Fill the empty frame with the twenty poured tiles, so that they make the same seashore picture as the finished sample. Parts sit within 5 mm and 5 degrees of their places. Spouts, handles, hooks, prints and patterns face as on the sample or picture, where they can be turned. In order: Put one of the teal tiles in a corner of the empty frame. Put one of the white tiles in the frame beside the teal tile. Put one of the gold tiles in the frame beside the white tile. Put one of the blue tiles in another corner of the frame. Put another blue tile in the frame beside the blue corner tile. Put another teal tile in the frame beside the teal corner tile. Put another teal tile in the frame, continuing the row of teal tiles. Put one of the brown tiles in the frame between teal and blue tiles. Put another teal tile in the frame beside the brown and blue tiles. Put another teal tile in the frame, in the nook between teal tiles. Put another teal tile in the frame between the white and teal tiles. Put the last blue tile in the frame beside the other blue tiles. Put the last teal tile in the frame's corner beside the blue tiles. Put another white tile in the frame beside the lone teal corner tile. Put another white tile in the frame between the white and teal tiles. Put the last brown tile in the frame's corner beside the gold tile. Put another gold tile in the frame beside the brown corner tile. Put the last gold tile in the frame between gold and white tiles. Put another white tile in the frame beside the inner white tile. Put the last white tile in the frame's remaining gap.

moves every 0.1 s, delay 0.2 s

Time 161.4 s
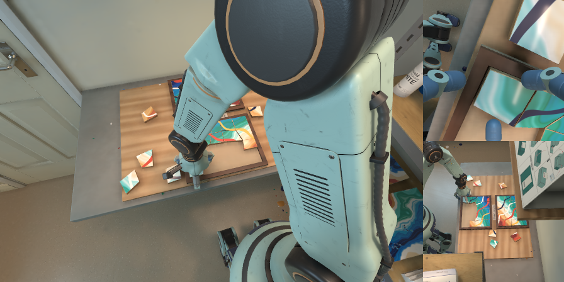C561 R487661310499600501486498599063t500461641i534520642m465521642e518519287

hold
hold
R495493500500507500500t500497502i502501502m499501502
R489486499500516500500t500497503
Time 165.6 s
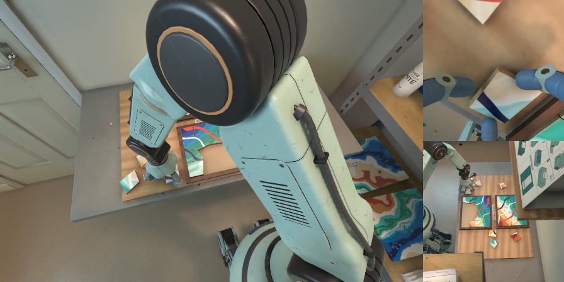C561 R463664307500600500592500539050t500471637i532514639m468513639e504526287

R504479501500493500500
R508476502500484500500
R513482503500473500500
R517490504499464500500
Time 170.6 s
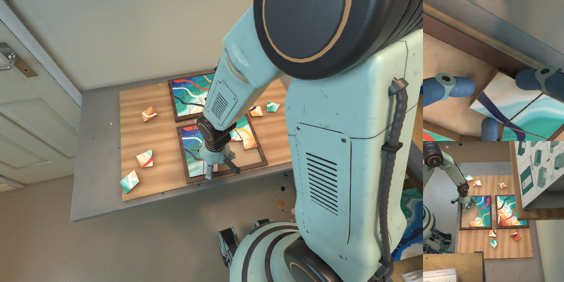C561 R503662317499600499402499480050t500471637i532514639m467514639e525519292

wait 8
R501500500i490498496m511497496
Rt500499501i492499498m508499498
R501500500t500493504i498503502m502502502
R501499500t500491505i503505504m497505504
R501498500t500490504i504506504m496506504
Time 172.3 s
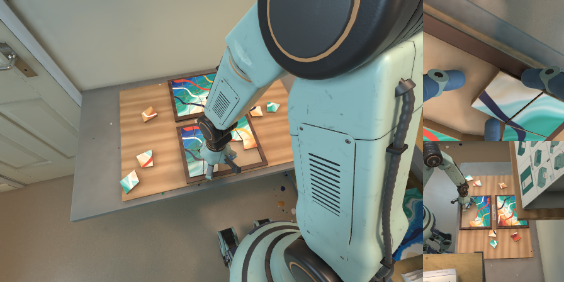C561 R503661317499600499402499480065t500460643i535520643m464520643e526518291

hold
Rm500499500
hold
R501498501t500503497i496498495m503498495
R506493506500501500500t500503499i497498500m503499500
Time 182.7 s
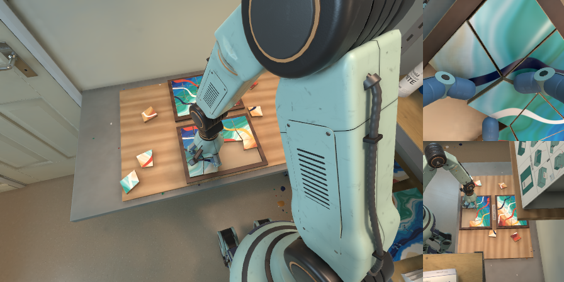C561 R498663326499600500450500587045t500472634i529513637m470513637e523521295

Rt500492503i502504501m498504500
R500499500i503505501m498505500
R500497500m498504501
R500494500m499502501
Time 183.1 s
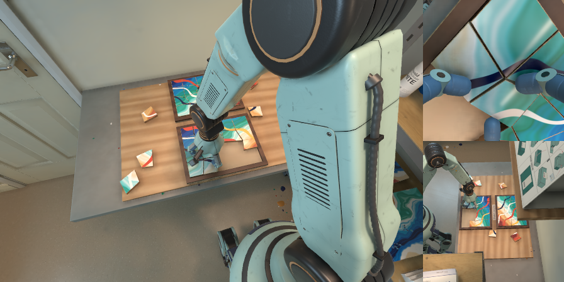C561 R499662325499600500450500586051t500466636i529516637m470516637e523521295

R500492500
R500494500m500499500
Rt500499501
hold
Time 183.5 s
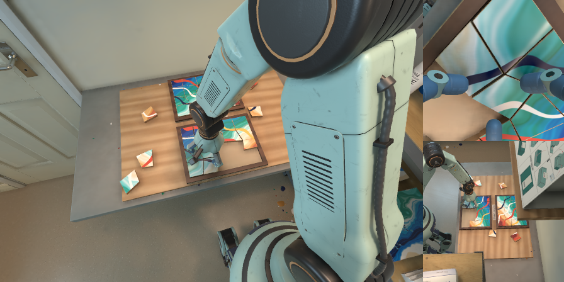C561 R499660325500600500450500587057t500465637i532519638m468519638e525520293

hold
R503494506500502500500t500497504i502501504m497502504
R507488513500505500500
R513488526500511500500i502501503
R518493538500516500500
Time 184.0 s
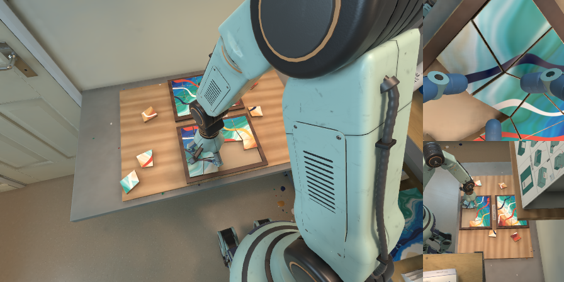C561 R499658327500600500452500588061t500462640i533519640m467519640e527519293

R523497549500520500500
R527499557500523500500
R529500560500524499500t500499500
R529500559500525499500
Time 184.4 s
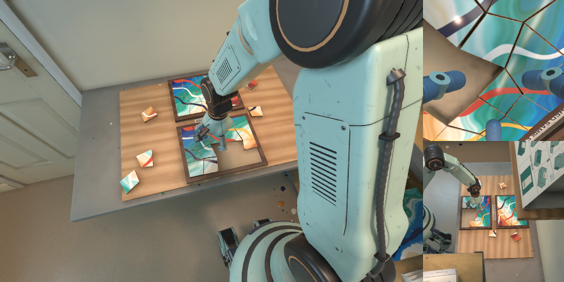C561 R508655345499600500476500597063t500461642i534520641m465520642e531522300

R529500559501525499500
R530500560501525500500
R529500560501524500500
R529500561501524499500
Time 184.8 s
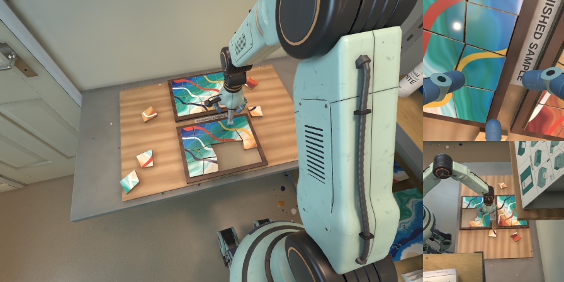C561 R521655371500600499513501599064t500460642i534520641m465520642e536532313

R528500560501525499500
R528501558501524500500
R525504552501522500500
R521508545501519499500
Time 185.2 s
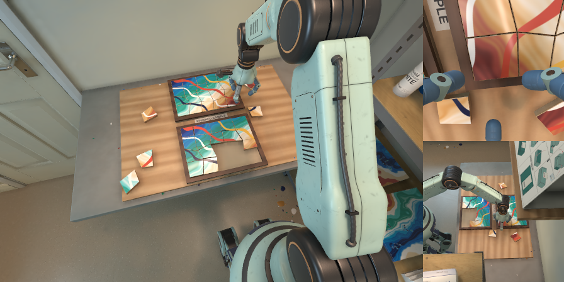C561 R533655397500600499548501588064t500460642i534520641m465520642e542548326

R514512531501512499500
R508515519501507500500
R504510509501504500500
R501503503
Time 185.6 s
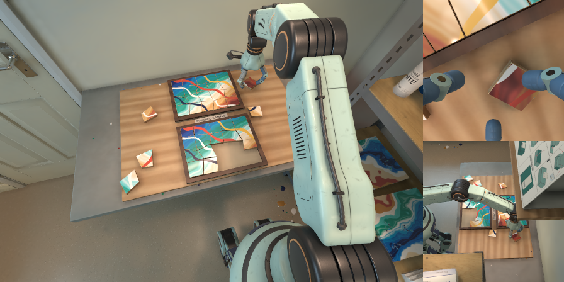C561 R541659414500600499567501574064t500460642i534520641m465520642e546564334

hold
hold
hold
hold
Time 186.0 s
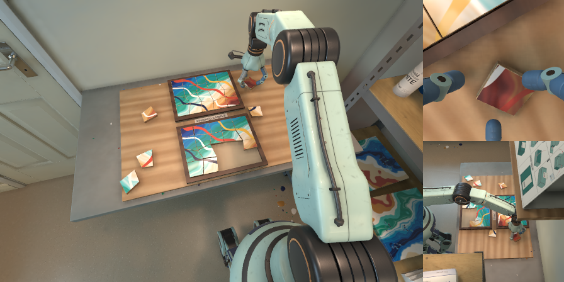C561 R542661415500600500569500572064t500460642i534520641m465520642e546565334

R500503500
R500507500500499500500
R500510500
R500510500
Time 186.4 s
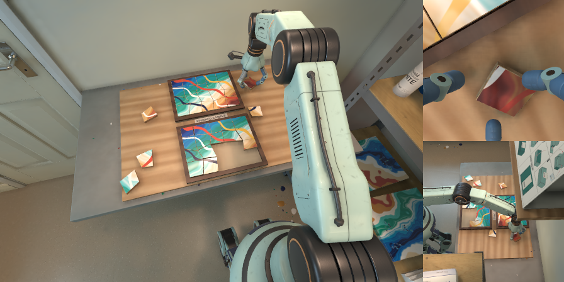C561 R542662415500600500569500573064t500460642i534520641m465520642e546566335

R499507500
hold
R500501500
hold
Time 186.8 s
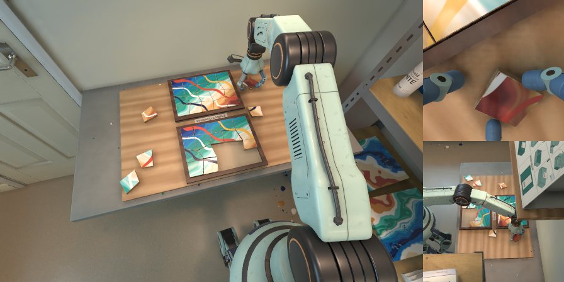C561 R542665415500600500568500573064t500460642i534520641m465520642e546568335

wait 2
Rt500506496i490494491m511494490
R501500501t500512491
Rt500509497i497498500m503498500
Rt500501501i495499502m504499503
Rt500498504i494499502m506499503
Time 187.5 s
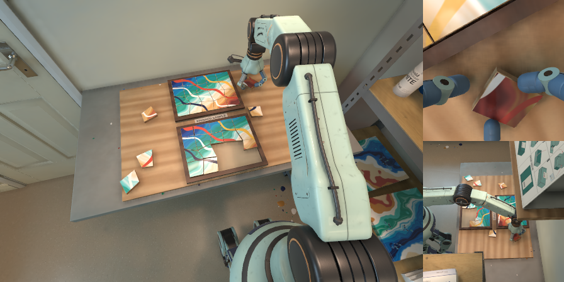C561 R542666415500600500568500573052t500468636i532516636m469516636e546568335

Rt500500499i492497498m507497498
Rt500503498i492497496m508497496
Rt500503498i491497496m509496496
hold
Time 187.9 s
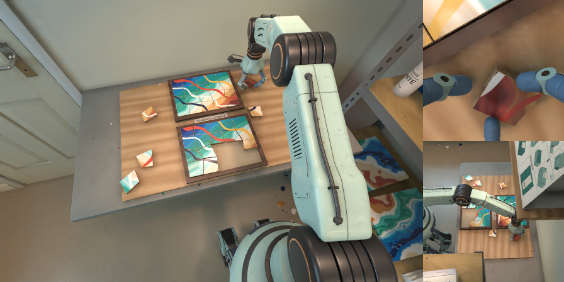C561 R542665415500600500568500573050t500469637i531515639m469515640e546568335

hold
Ri491498497
hold
hold
R500497500
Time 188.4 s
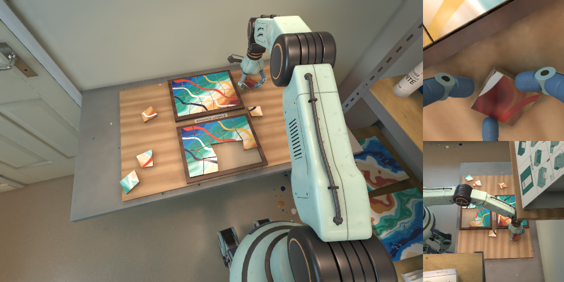C561 R542666415500600500568500573049t500471637i531514638m469514639e546568335

R500492499
R500483493500498500500
R500475483500495500500
R499476467500490500500
R498484451500485500500
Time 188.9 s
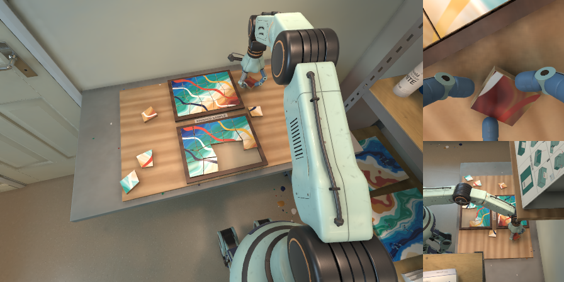C561 R542660413500600500567500575049t500471637i531514638m469514639e546560332

R498492439500481500500
R498498434499480500500
R498500432499479500500
R498500432499479500500
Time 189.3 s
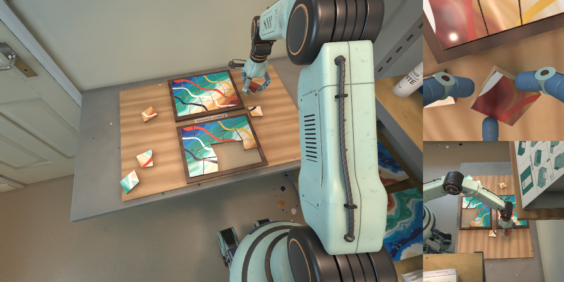C561 R541654395500600501551499586049t500471637i531514638m469514639e545542322

R498501432499479500500
R498501433499479499500
R498501433499479499500
R498502433499479500500
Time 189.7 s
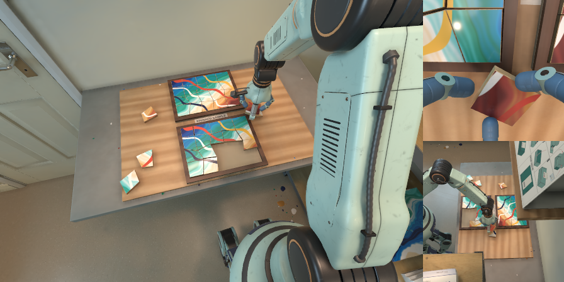C561 R541654366500600501522499598049t500471637i531514638m469514639e545526307

R498503435499480500500
R498505439498482500500
R498508453498486500500
R499511470499491500500
